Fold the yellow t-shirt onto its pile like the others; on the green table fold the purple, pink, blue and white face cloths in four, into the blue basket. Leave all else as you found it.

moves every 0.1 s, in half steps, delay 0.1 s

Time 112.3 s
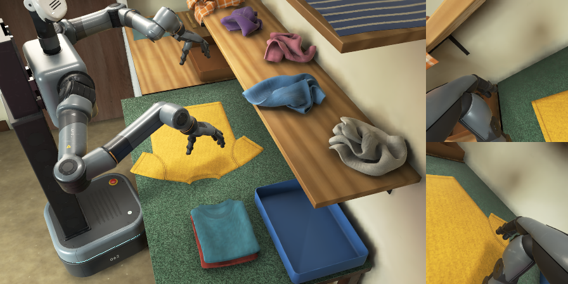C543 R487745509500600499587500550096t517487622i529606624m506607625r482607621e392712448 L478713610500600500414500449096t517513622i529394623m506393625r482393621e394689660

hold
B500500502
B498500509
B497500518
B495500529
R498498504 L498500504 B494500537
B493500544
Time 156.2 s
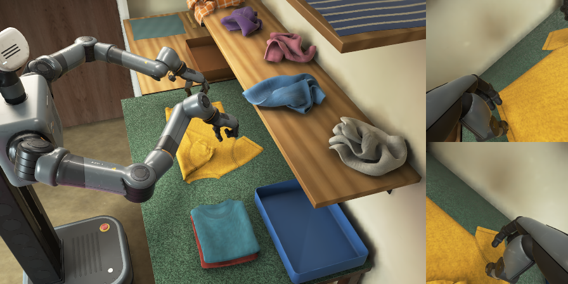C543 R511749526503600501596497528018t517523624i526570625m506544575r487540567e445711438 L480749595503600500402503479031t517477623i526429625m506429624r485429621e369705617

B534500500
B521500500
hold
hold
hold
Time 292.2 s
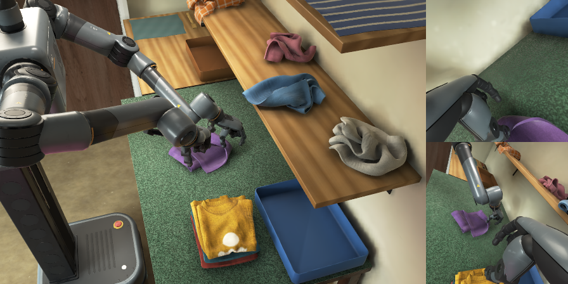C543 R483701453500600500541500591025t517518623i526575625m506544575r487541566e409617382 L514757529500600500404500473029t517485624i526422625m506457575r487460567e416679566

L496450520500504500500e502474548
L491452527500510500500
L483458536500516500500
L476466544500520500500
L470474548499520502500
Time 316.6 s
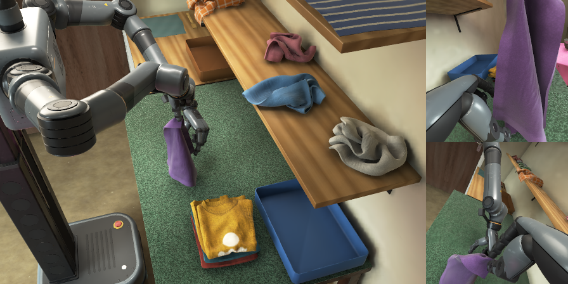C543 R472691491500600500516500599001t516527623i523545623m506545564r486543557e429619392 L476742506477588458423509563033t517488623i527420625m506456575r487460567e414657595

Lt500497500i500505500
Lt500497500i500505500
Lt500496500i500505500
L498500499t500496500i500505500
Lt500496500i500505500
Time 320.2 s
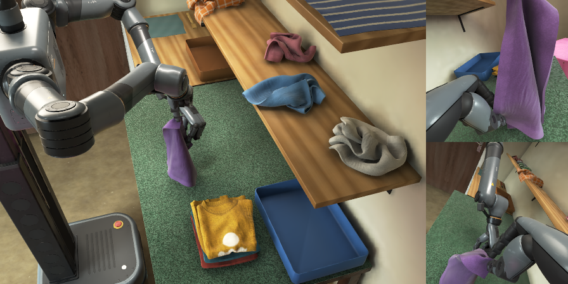C543 R471691490500600500516500599001t517527623i523545623m506545564r486543557e428619391 L473739510480590462419507559000t517467624i524452624m506455564r487458556e414649598

R491500501 L482476529510486496500
R493500497 L482474527511486494500
R493500495 L481472525511486494500
R491500496 L479472524510486496500
R491500496 L479472524510486496500
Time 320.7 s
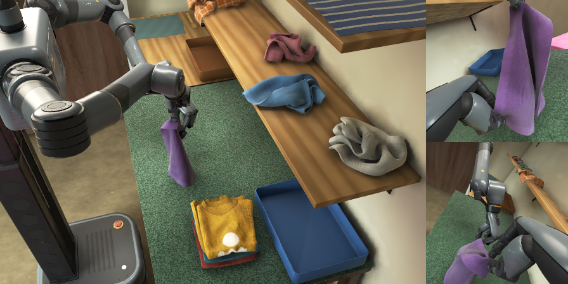C543 R469691490500600500516500599001t517527623i523545623m506545564r486543557e427619390 L468732518489595470412506548000t516466624i524452624m506455563r486457556e399659610

R493500497 L480470522511488494500
R492500499 L482470518511488494500
R493500497 L482472517512486496500
R493500495 L481470514512486498500
R493500497 L481470514511486500500
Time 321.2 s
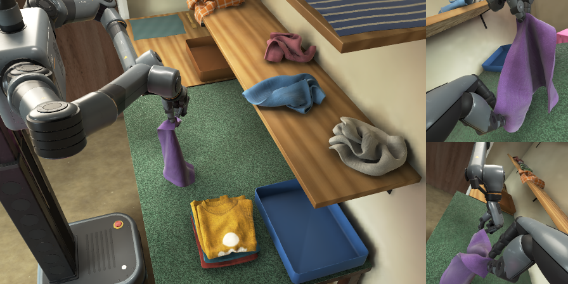C543 R466691489500600500516500599001t517527623i523545623m506545564r486543557e425619389 L463724524497598479407505536000t516466624i524452624m506455563r486457556e391659615

R492500499 L481470514511486500500
R492500499 L481468514511486500500e500478504
R493500497 L480468511513486501500
R493502497e496514494 L483470510511488500500
R492502499e495532487 L485472509509490499500
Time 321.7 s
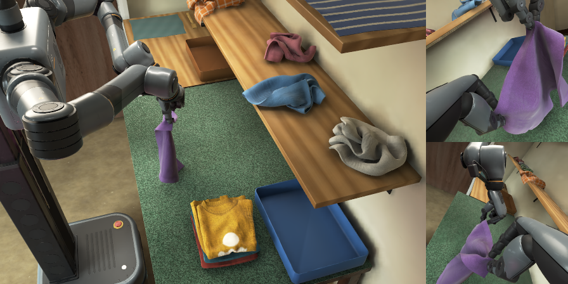C543 R464692489500600500516500599001t517527623i523545623m506545564r486543557e423618388 L458715528500599490403502524000t516466624i524452624m506455563r486457556e390655617

R493500497e495544487 L486472507508490501500
R494500498e495550487 L484470508510488502500
R493500497e494556489 L482468508513486501500
R492498499500498500500e494566489 L482464508513486499500
R492498499e491574490 L481464503512488498500e513506490
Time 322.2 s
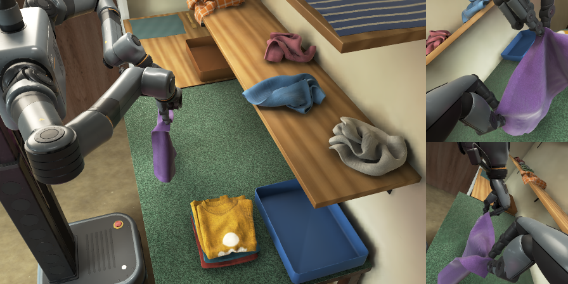C543 R462692488500600500516500599001t517527623i523545623m506545564r486543557e422630385 L454706531500600499401501512000t516466624i524452624m506455563r486457556e391651617

R491500501e493580495 L484468498509490499500e496584477
Re493584501 L488474502508490501500e481638462
R496498498e489592506 L490478509508488501500e482628454
R496498498501498498500e487622521 L489476506508488501500e491598449
R497498497501500498500e481654546 L486472503509488499500e501578444
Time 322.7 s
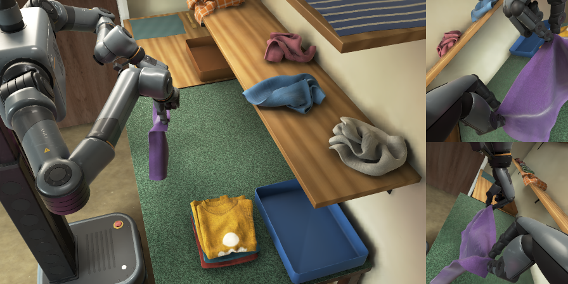C543 R461692488500600500515500599001t517527623i523545623m506545564r486543557e420653384 L450698532500600507400500502000t515466624i524452624m506455563r486457556e389672610

R497498497e477660573 L489474500509490499500e507556451
R496500498e478646592 L491478501506492500500e510538459
R497500501e480612591 L491484501506494500500e512522470
R497498503e486574576 L493488501504496500500e512510481
Re495538545
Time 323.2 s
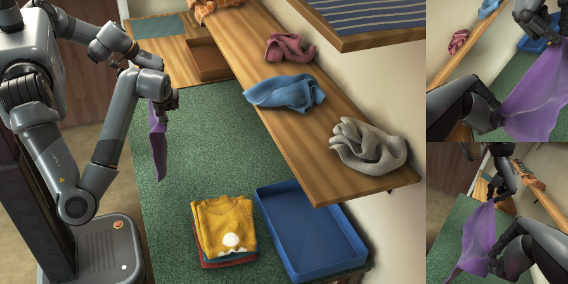C543 R460692486499600501516499599001t517527623i523545623m506545564r486543557e413692403 L447692532499599513400500494000t515466624i524452624m506455563r486457556e390686599

hold
hold
hold
L500498500
hold
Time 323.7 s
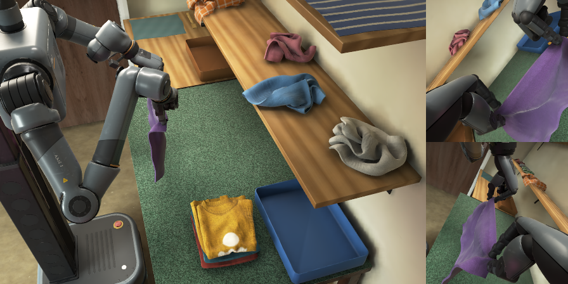C543 R460692487500600500516500599001t517527623i523545623m506545564r486543557e412696409 L446692532499599514400500493000t515466624i524452624m506455563r486457556e391686598

hold
hold
hold
hold
hold
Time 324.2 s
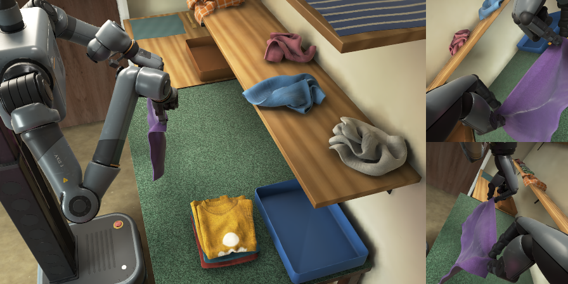C543 R460692487500600500516500599001t517527623i523545623m506545564r486543557e412696409 L446692532499599514400500493000t515466624i524452624m506455563r486457556e391686598

hold
hold
hold
hold
hold
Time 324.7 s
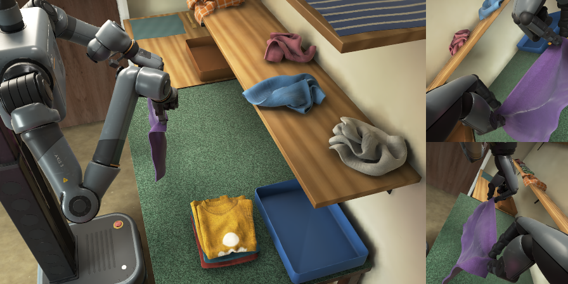C543 R460692487500600500516500599001t517527623i523545623m506545564r486543557e412696409 L446692532499599514400500493000t515466624i524452624m506455563r486457556e391686598

hold
hold
hold
hold
hold
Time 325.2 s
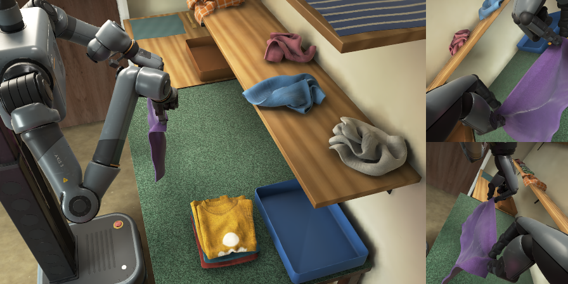C543 R460692487500600500516500599001t517527623i523545623m506545564r486543557e412696409 L446692532499599514400500493000t515466624i524452624m506455563r486457556e391686598

hold
hold
hold
hold
hold
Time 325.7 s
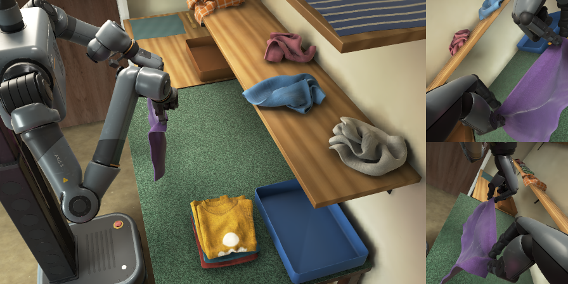C543 R460692487500600500516500599001t517527623i523545623m506545564r486543557e412696409 L446692532499599514400500493000t515466624i524452624m506455563r486457556e391686598

hold
hold
hold
hold
hold
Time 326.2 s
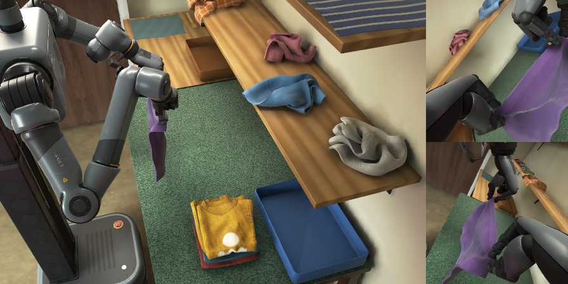C543 R460692487500600500516500599001t517527623i523545623m506545564r486543557e412696409 L446692532499599514400500493000t515466624i524452624m506455563r486457556e391686598

hold
hold
hold
hold
hold
